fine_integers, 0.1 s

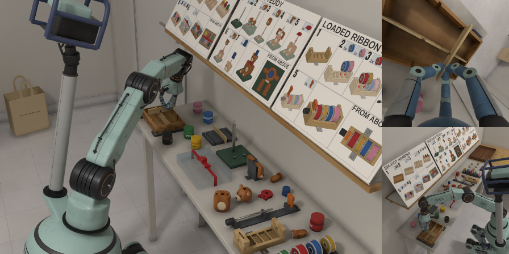R 488 428 64, -17 27 -95, 8 96 26, 0, tips 0 -10 146, 5 4 145, -5 4 146. Base. Camera -404 -1370 1065, 43 76 -48, 87 -49 0
48805,42800,6394,-868,-29313,-3923,0,0,-989,14611,460,404,14498,-506,383,14570,0,0,0

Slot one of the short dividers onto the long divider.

48803,42753,6282,-923,-29380,-3350,2586,0,1409,13106,-2122,-1235,12202,2103,-1279,12191,0,5,0
